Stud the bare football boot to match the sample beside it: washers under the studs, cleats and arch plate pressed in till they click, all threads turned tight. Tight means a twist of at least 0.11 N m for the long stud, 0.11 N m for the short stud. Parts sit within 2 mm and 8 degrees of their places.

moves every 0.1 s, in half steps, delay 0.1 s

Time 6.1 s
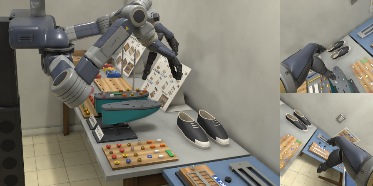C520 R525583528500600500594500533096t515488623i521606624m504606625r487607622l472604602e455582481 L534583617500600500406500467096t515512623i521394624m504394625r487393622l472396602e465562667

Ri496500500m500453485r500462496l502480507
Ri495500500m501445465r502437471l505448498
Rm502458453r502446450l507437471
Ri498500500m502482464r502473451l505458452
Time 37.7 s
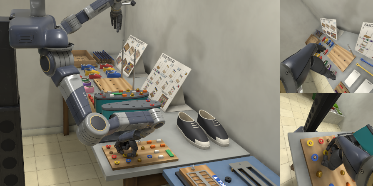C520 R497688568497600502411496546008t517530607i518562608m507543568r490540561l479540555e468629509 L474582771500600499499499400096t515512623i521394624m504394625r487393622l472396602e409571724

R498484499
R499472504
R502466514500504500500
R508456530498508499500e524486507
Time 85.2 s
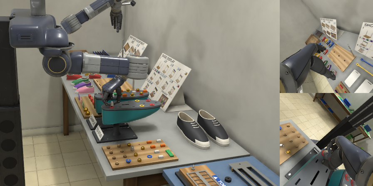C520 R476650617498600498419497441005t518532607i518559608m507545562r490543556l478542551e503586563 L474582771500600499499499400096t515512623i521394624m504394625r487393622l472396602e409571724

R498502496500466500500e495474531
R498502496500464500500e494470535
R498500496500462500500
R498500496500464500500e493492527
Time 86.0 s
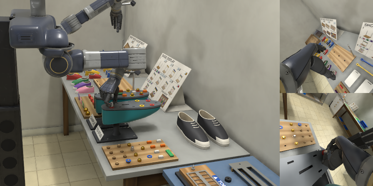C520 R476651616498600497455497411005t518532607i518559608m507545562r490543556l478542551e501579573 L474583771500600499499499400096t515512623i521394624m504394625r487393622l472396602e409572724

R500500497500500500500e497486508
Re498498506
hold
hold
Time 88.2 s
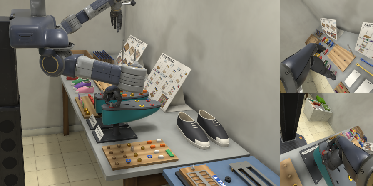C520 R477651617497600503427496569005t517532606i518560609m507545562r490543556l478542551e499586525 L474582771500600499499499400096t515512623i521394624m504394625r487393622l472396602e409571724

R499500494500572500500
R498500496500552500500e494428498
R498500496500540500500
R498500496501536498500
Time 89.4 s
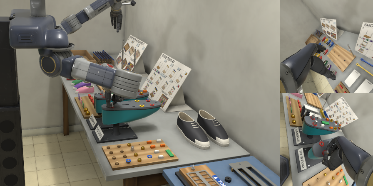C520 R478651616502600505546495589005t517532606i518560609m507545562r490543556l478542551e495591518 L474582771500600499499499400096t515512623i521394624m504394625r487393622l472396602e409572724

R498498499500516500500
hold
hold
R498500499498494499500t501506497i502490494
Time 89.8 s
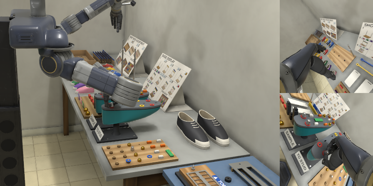C520 R478651616503600505561494579005t517532607i518559609m507545562r490543556l478542551e496597522 L474582771500600499499499400096t515512623i521394624m504394625r487393622l472396602e409571724

R498500499500484500500t500503499i501496498e498476486
R498500499500464500500t500499500i500501500
R498500499499446502500t500498500i500502500
R497500498500444500500t500496501i500503500
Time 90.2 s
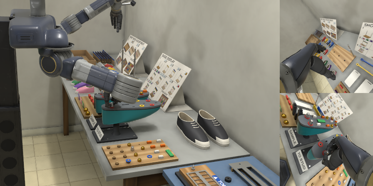C520 R478651616503600505550495587006t517532607i518560609m507545562r490543556l478542551e496592519 L474582771500600499499499400096t515512623i521394624m504394625r487393622l472396602e409571724

R498500499500452500500t500496501i500503500
R497500498500454500500t499497500e502410511
R497500498502454501500t500500499i499503499m500499502r500499502l500499501
R498498499502456501500m500498507r500498504l500499504e500408537
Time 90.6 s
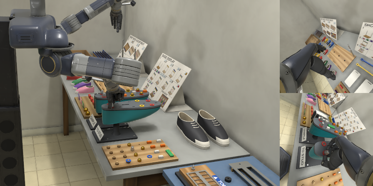C520 R478651616501600504513496599012t517527608i518564609m507545562r490543556l478542551e495575517 L474583771500600499499499400096t515512623i521394624m504394625r487393622l472396602e409572724

R502498501500460500500i500501499m500499508r500499503l500499503e502458521
R502498501500464500500t500501500m500499507r500499506l501499505
R496500499502464501500m500500505e502576470
R495500497502462501500l500500503e501594471
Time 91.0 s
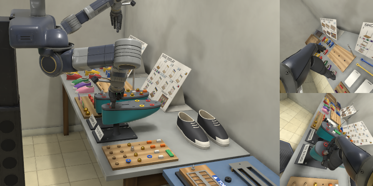C520 R478651617500600504483496599011t517528607i518565608m507543570r490541560l478540554e495566520 L474583771500600499499499400096t515512623i521394624m504394625r487393622l472396602e409572724

R495500497500462500500m499500502r500500502l500500502e502588487
R497500498500452500500r500500502l500500502
R497500500500426500500m500500501
R496498502500404500500r500500502
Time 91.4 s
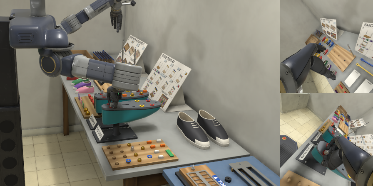C520 R478651617497600505454495589011t517529607i518565608m506543573r490541564l478540558e496584517 L474582771500600499499499400096t515512623i521394624m504394625r487393622l472396602e409572724

R494498501500392500500l501499501e532532596
R496500499500390500500e532506614
R497500498498390499500
R497498498500390497500e516482625
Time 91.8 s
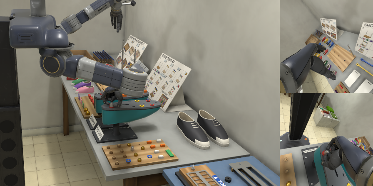C520 R477651617494600502406494532010t517529607i518565608m506543574r490541566l479539560e501592535 L474583771500600499499499400096t515512623i521394624m504394625r487393622l472396602e409571724

R497498498500388497500e507470621
R497500498500390497500e497474614
R498500496498392499500e490464603
R499500494500400497500e485454590
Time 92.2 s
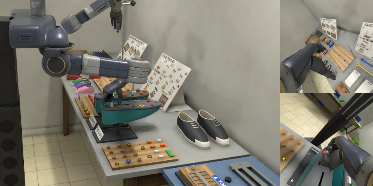C520 R476651617495600498412495453010t517529607i518565608m506543574r490541566l479539560e503588559 L474583771500600499499499400096t515512623i521394624m504394625r487393622l472396602e409572724

R498498496500418497500e482446573
R498498496498442499500e485460548
R500500497500470500500
hold
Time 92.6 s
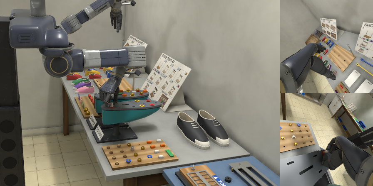C520 R476651616497600495455494411010t517529607i518565608m506543574r490541566l479539560e500578575 L474583771500600499499499400096t515512623i521394624m504394625r487393622l472396602e409572724

hold
hold
hold
hold
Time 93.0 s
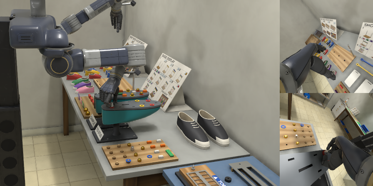C520 R476651616497600495459495409010t517529607i518565608m506543574r490541566l479539560e500578575 L474583771499600499499499400096t515512623i521394624m504394625r487393622l472396602e409571724

hold
Re502522497
Re504536491
Rt500505500i500495500e503532492 Le506504499
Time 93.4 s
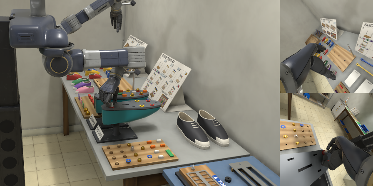C520 R476651616497600495459494409010t517529607i518565608m506543574r490541566l479539560e500580575 L474582771500600499499499400096t515512623i521394624m504394625r487393622l472396602e409571724

R498498496501502498500
R497498498501504498500i500495500
R498500496500504500500t500498499i500495500
R498500496500508500500t500500498i500498499
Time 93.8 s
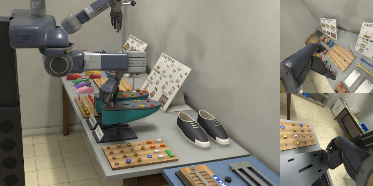C520 R476651616498600496457495410005t517532607i518561608m507543574r490541566l479539560e501583573 L474583771500600499499499400096t515512623i521394624m504394625r487393622l472396602e409572724

R500500497500514500500t501504497i501496497m500500498r500500498l500500498
R498500499500530500500t501509496i501493496m500500497r500500497l500500497
R498500499500550500500i501493496m500500497l501500497
R498500499500574500500t501509496i502491496m500500497r500500497l501500497e511510447
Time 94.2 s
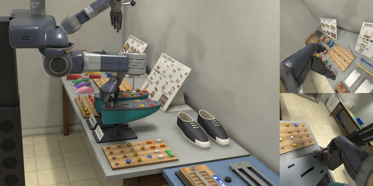C520 R476651616497600496442495419005t517532606i518560607m507543572r490541564l479539557e501585571 L474583771500600499499499400096t515512623i521394624m504394625r487393622l472396602e409572724

R501500498500596500500t501509496m500500497r500500497
R501500498500608500500m500500497l500500498e510514404
R501500498501612498500m500500497r499500497l500500498
R500500497501614498500e495510383
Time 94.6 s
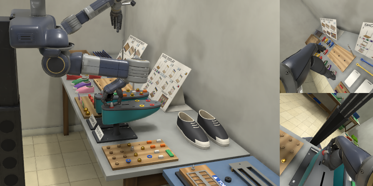C520 R477651617495600498403495477004t517532606i519560608m507543568r491540561l479539555e504588556 L474582771500600499499499400096t515512623i521394624m504394625r487393622l472396602e409572724

R501500496502614501500m500500497r500500497l500501498e484506381
R501500496502614501500e475498384
R501502496501614498500e469482392
R501500496501604498500m500501498r500501498l500501499e471460413
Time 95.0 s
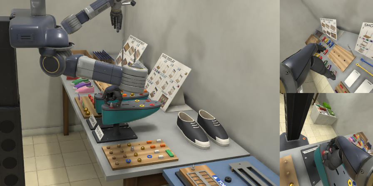C520 R477651617496600502419495559004t517532606i519560608m507543565r490540558l479540553e501588531 L474582771500600499499499400096t515512623i521394624m504394625r487393622l472396602e409572724

R501500496503584500500 Le501496498
R500502497500570500500
R500502497500564500500m500501499r499501499l500501499
R500502497501554498500
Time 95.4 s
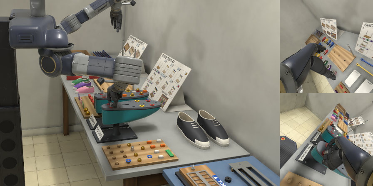C520 R478651617498600504469495595005t517532606i519560608m507544563r490541557l478541552e496577518 L474582771500600500499500400096t515512623i521394624m504394625r487393622l472396602e409571724

R498502496501544498500e497444518
R496502495500538500500e498510496
R495502497500538500500e500568473
R498502496500540500500
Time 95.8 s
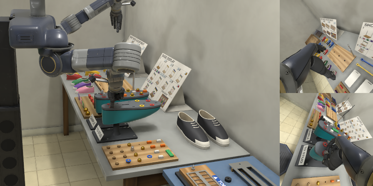C520 R478651617500600505501495600005t517533606i519560608m507545563r490542556l478542551e495567519 L474583771500600499499499400096t515512623i521394624m504394625r487393622l472396602e409571724

R498502496500550500500
R498502496498570499500
R498502496498586499500e509620546
R498500496500582500500t503508496r500501500
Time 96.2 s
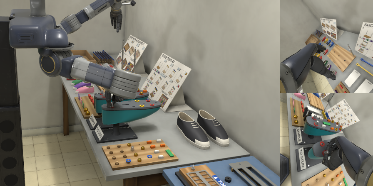C520 R478651616502600505544495590005t517533606i519560608m507545563r490542556l478542551e495588516 L474582771500600499499499400096t515512623i521394624m504394625r487393622l472396602e409571724

R498500496500566500500
R498500499498538499500
R498500499
hold
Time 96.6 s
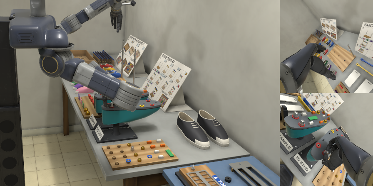C520 R478651616503600504575495566005t518532607i519560608m507545563r490543556l478542551e497604528 L474582771500600499499499400096t515512623i521394624m504394625r487393622l472396602e409571724

hold
R498500499500494500500t500504498i500495497
R498500499500484500500t499500500i500499500e497484480
R498500499498462499500t500498500i500502500
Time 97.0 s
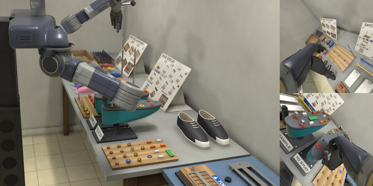C520 R478651616503600504573495568005t518532607i518560608m507545563r490543556l478542551e497604528 L474582771500600499499499400096t515512623i521394624m504394625r487393622l472396602e409571724

R498500499498442499500t500497500i500503500e490440439
R498502499500428500500t500496501i500504500e488416437
R498502499502422501500t500497501
R498500499502424501500t500499500i500502500m500499503r500499502l500499502
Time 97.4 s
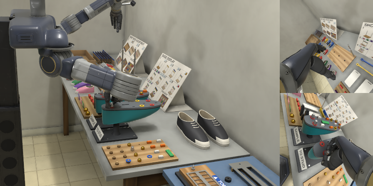C520 R477651616502600504536496593011t518529607i518564608m507545563r490543556l478542551e495591518 L474583771500600499499499400096t515512623i521394624m504394625r487393622l472396602e409571724

R498498499502438501500t500501499m500499506r500497503l500499503e503378520
R500496500502454501500i499500500r500498506l501497504
R502498501503460500500m500500506r500499504l501499505e501450523
R502500501501462498500m500500506r500500503e502524494
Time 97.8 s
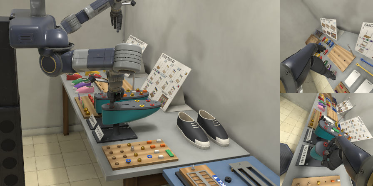C520 R478651617500600505494495600011t518529607i518565608m507544568r490540561l478539555e495568519 L474583771500600499499499400096t515512623i521394624m504394625r487393622l472396602e409571724

R498500499500460500500r500500502l500500503e502580477
R498498496499450502500r500500502e500612476
R497498498500430500500r500500502l500500502e503618502
R496500499502414501500r500500502
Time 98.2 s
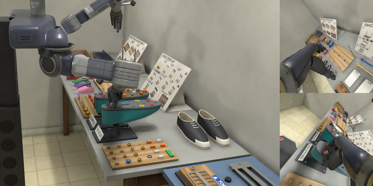C520 R478651617498600504460495592010t518529606i518565608m507544574r490540564l478539558e495580516 L474582771500600499499499400096t515512623i521394624m504394625r487393622l472396602e409571724

R494500501500400500500r500500502e527548576
R494500501498388499500e536514604
R494500501498384499500
R496500499500382500500e524492628
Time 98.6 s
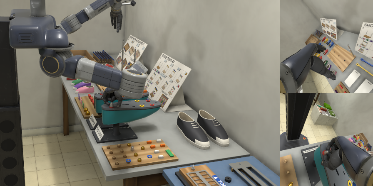C520 R477651617495600502408495538010t518529606i518565608m507544574r490540566l478539559e500593530 L474583771500600499499499400096t515512623i521394624m504394625r487393622l472396602e409571724

R495500497500382500500e515472626
R496500495500384497500e505468624
R498500496500384497500e494472619
R498500496498386496500e487448608
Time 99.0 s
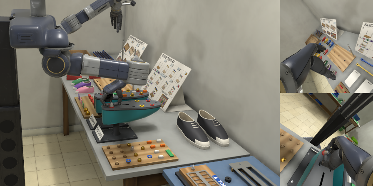C520 R476651617494600499411494454010t518529606i518565608m507544574r490540566l478539559e503589556 L474583771500600499499499400096t515512623i521394624m504394625r487393622l472396602e409571724

R500498497498404496500e483432589 Le506496499
R501498496500426497500e483448562
R501498496501456498500
hold
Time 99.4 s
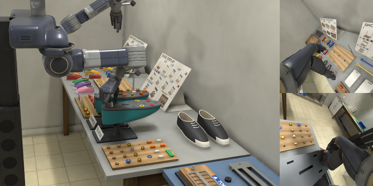C520 R476651616497600495457494410010t518529606i518565608m507544574r490540566l478539559e500579574 L474583771500600499499499400096t515512623i521394624m504394625r487393622l472396602e409571724

hold
hold
hold
hold
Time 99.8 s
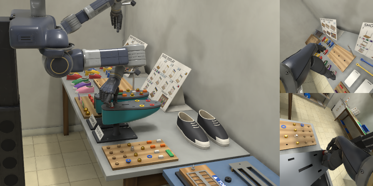C520 R476651616498600496459495409010t518529606i518565608m507544574r490540566l478539559e500578575 L474582771500600499498499400096t515512623i521394624m504394625r487393622l472396602e409571724

R497500498
hold
R498500496
hold
hold
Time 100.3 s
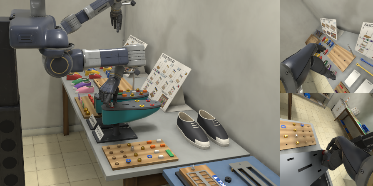C520 R476651616498600496459495409010t518529606i518565608m507544574r490540566l478539559e500578575 L474583771500600499499499400096t515512623i521394624m504394625r487393622l472396602e409571724

hold
Re502522497
Re503544492
Re503554490
Re499552494
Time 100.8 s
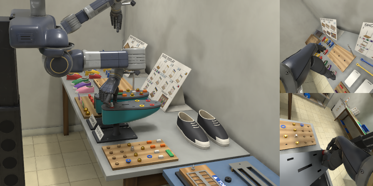C520 R476651616498600496459495409010t518529606i518565608m507544574r490540566l478539559e501582574 L474583771500600499499499400096t515512623i521394624m504394625r487393622l472396602e409571724

Rt500505500i501494500
hold
R498500496500502500500i501494500
R498500496500506500500t500499499i500499499
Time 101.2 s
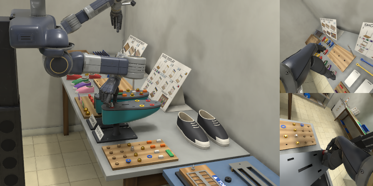C520 R476651616498600495459495409006t518531607i518561609m507544574r490540566l478539559e501589573 L474583771500600499499499400096t515512623i521394624m504394625r487393622l472396602e409571724

R500500497500510500500t500503498i501496497m500500499r500500499l501500499
R500500497500514500500t500507496i501493495m500500497r500500497l501500497
R498498499500528500500t501509496i502491495e503504485
R498498499500550500500i501492496m500500497r500500497
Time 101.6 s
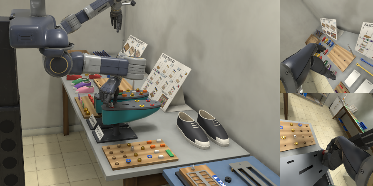C520 R476651616497600495453495412005t518532606i519560608m507544573r490540565l479540558e501590572 L474583771500600499499499400096t515512623i521394624m504394625r487393622l472396602e409571724

R498498499500574500500t501509496i501490496m500500497r500500497l501500498e509512453
R500500497500596500500m500500497l501500498
R500500497501608498500m500500497r500500497l500500498e507520407
R500500497501612498500m500500497r500501497l500500498e501518392
